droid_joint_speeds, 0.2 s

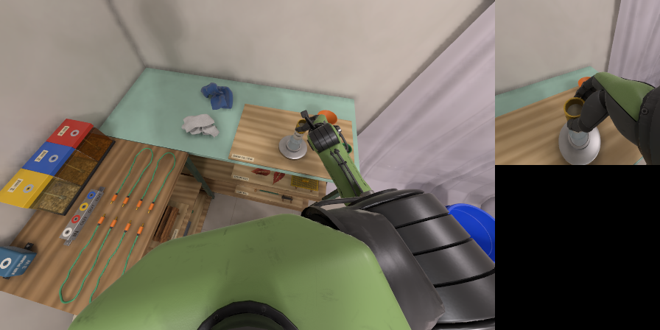R joints -6 34 125 -78 97, 486 -331 186, 55 22 -80, 38 -93 0, 41, tips 15 19 124, 23 75 125, 6 75 125, -10 42 56. Torso joints 805. Base. Camera 110 -14 719, 43 -10 -90, -22 -98 0

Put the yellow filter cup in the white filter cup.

[-0.04, 0.00, -0.05, 0.10, 0.00, 0.72, 0.000, 0.000, 0.000, 0.000, 0.000, 0.000, 0.000, 0.000, 0.000, 0.000, 0.000, 0.000, 0.000, 0.000, 0.000, 0.00]
